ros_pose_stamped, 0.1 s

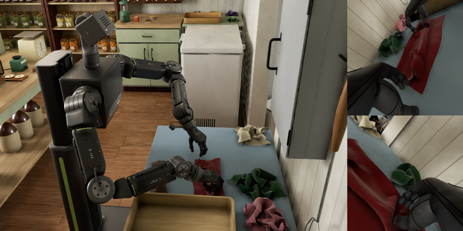R 561 -190 778, 26 10 -96, 90 34 28, 20, tips 13 23 105, 20 55 105, 6 56 105, -8 33 55, -18 33 50. L 479 36 793, 1 -1 -100, -83 56 -2, 40, tips 12 -13 105, 20 -65 106, 5 -66 105, -8 -34 56, -18 -33 50. Base. Camera 561 -1253 1675, -13 87 -47, 99 13 -3
right_pose: {position: {x: 0.5608, y: -0.1902, z: 0.7785}, orientation: {x: 0.562, y: 0.815, z: 0.115, w: 0.081}}
right_gripper: {position: 0.0200}
right_thumb: {thumb_x: 0.0127, thumb_y: 0.0231, thumb_z: 0.1045}
right_index: {index_x: 0.0200, index_y: 0.0554, index_z: 0.1052}
right_middle: {middle_x: 0.0056, middle_y: 0.0562, middle_z: 0.1050}
right_ring: {ring_x: -0.0083, ring_y: 0.0335, ring_z: 0.0554}
right_little: {little_x: -0.0179, little_y: 0.0326, little_z: 0.0501}
left_pose: {position: {x: 0.4786, y: 0.0362, z: 0.7932}, orientation: {x: -0.468, y: 0.884, z: -0.007, w: 0.005}}
left_gripper: {position: 0.0400}
left_thumb: {thumb_x: 0.0124, thumb_y: -0.0129, thumb_z: 0.1047}
left_index: {index_x: 0.0197, index_y: -0.0655, index_z: 0.1056}
left_middle: {middle_x: 0.0050, middle_y: -0.0655, middle_z: 0.1052}
left_ring: {ring_x: -0.0080, ring_y: -0.0336, ring_z: 0.0559}
left_little: {little_x: -0.0181, little_y: -0.0329, little_z: 0.0497}
base: {forward: 0.0000, left: 0.0000, turn_left: 0.000}

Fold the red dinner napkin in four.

right_pose: {position: {x: 0.5609, y: -0.1903, z: 0.7783}, orientation: {x: 0.562, y: 0.815, z: 0.115, w: 0.081}}
right_gripper: {position: 0.0201}
right_thumb: {thumb_x: 0.0127, thumb_y: 0.0224, thumb_z: 0.1046}
right_index: {index_x: 0.0200, index_y: 0.0560, index_z: 0.1052}
right_ring: {ring_x: -0.0083, ring_y: 0.0334, ring_z: 0.0554}
right_little: {little_x: -0.0172, little_y: 0.0325, little_z: 0.0500}
left_pose: {position: {x: 0.4840, y: 0.0233, z: 0.7987}, orientation: {x: -0.428, y: 0.903, z: -0.029, w: 0.012}}
left_gripper: {position: 0.0370}
left_thumb: {thumb_x: 0.0128, thumb_y: -0.0154, thumb_z: 0.1047}
left_index: {index_x: 0.0197, index_y: -0.0643, index_z: 0.1055}
left_middle: {middle_x: 0.0050, middle_y: -0.0644, middle_z: 0.1052}
left_ring: {ring_x: -0.0081, ring_y: -0.0340, ring_z: 0.0557}
left_little: {little_x: -0.0177, little_y: -0.0329, little_z: 0.0500}
